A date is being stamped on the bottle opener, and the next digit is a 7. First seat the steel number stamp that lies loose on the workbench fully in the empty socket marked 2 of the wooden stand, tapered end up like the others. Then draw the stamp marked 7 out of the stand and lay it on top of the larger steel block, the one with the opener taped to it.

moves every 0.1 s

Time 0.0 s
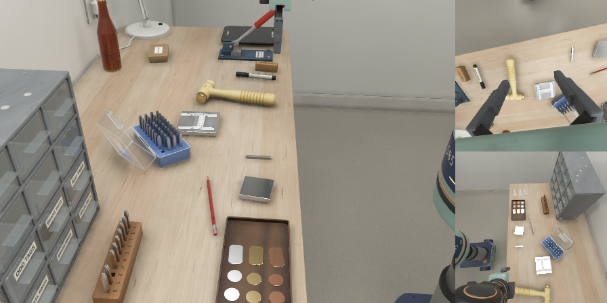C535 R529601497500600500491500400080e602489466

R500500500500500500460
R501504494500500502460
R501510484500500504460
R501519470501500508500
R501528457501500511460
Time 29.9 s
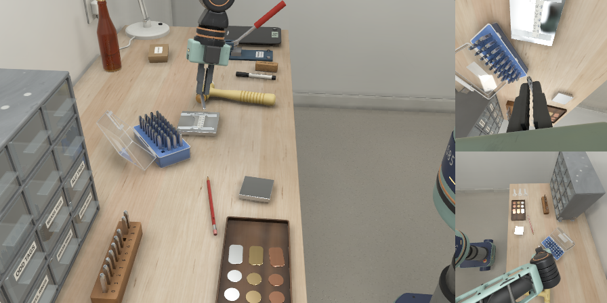C535 R485627473486595471596520520005e583544503

R513533546483516485500
R512537542483516485500
R512541537484515485500
R510543531485514487500
R508539523489510490500
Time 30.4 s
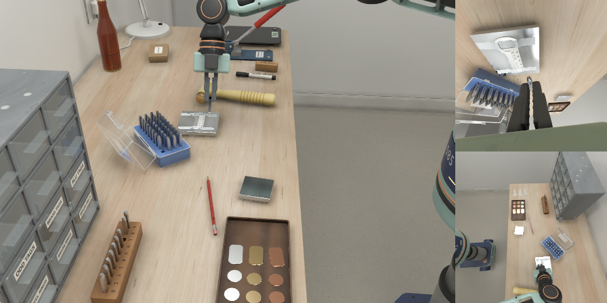C535 R489641488496588453600504498005e582562507

R506532516
R505522509
R504514505
R502508504
R501504504
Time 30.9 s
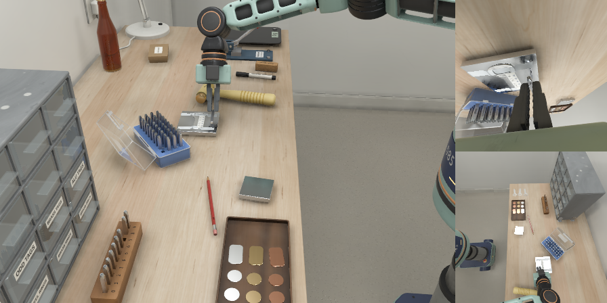C535 R490649491498587450600500495005e581570506

hold
hold
hold
R499500498
Re501503501
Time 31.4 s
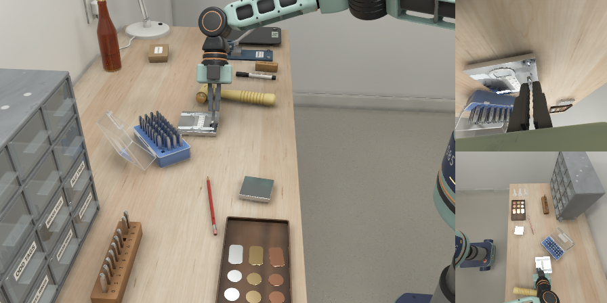C535 R490649492497587450600500494005e581571506

R499499498
hold
hold
hold
R501501500
R501502500
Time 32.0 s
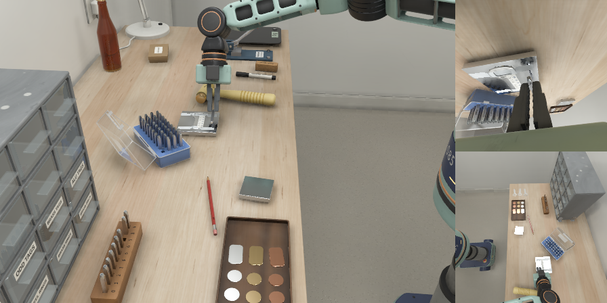C535 R490649491497587450600500495005e581571506

R501504500
R500506500
R500507500
R500507500
R500506500
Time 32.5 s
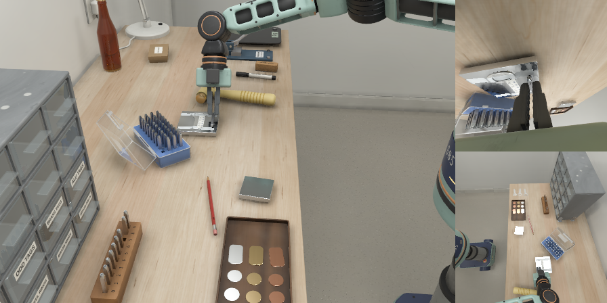C535 R490652492497587450600500495005e581572505

hold
R501502500
hold
hold
R500500500
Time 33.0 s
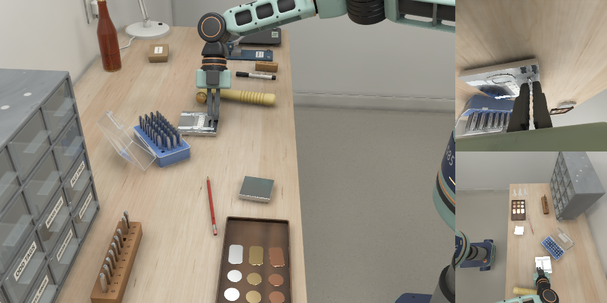C535 R490652492497586450600500495005e581573505

hold
hold
R500500499500501500514
R502500500500501500509
hold
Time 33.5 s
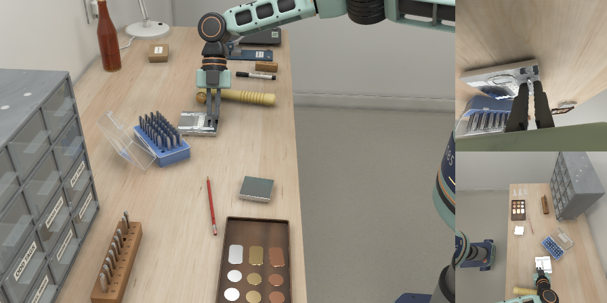C535 R490653492497586450600500494017e581573506

hold
hold
R499500498
R499499497
R499496497
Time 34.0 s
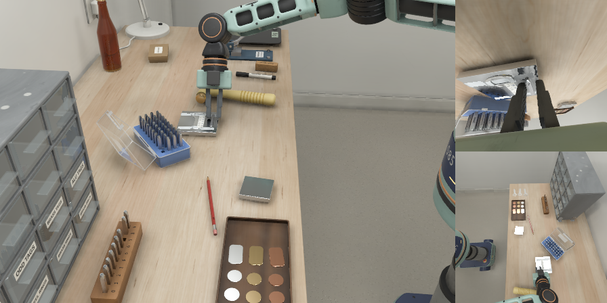C535 R490653491497586450600500494015e581573506

R499492500
R500483505
R503472506
R507460507e512478513
R512451507e518469517
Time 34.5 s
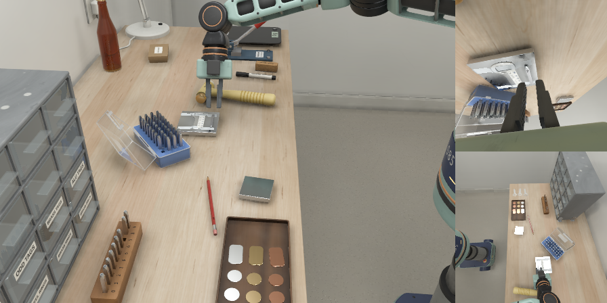C535 R491646492497586450600500494015e582569507

R518446507
R523444505
R523451504
R520462502
R514476501
